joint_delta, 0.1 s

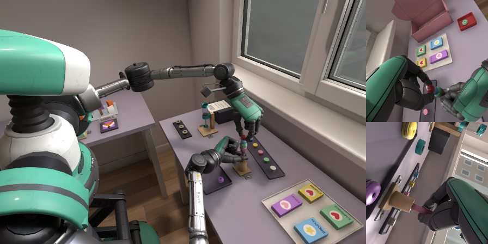R joints 63 38 -73 111 -9 -51 -4, 623 -43 79, 89 -31 -34, 33 94 1, 0, tips 16 35 124, 17 51 126, 7 45 63, -10 43 56, -22 42 51. L joints 106 18 -85 66 106 -63 -27, 617 -46 174, 0 0 -100, -30 95 0, 4, tips 12 -33 124, 17 -60 126, 6 -44 70, -10 -41 62, -21 -40 56. Torso joints 165. Base. Camera 289 -452 603, 24 78 -57, 93 -36 -11

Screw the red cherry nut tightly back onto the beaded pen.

R499502500503500499500500t502519493i503483493m500499501r500499500l501500500 L500500500500499500500496t500484496i503515495m500500499r500500500l500500500 B500500500
